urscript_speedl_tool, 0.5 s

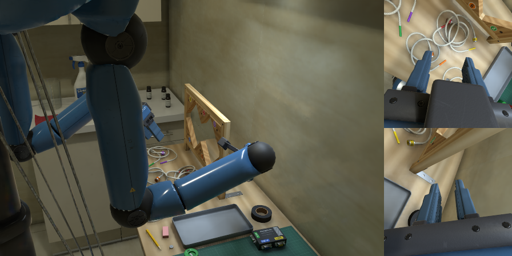R 162 560 910, -5 60 80, 37 -73 57, 25. L -119 541 1065, 49 85 20, 69 -24 -68, 52. Base. Camera 731, 1 43 90, 100 -2 0

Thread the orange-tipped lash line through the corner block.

speedl(in_tool([-0.027, 0.062, 0.248, -0.15, 0.53, 0.73]), a=5) # right
rq_move(186) # right
speedl(in_tool([-0.092, -0.047, 0.084, 0.07, -0.48, -1.69]), a=5) # left
rq_move(201) # left
set_base([0.000, 0.000, 0.000])
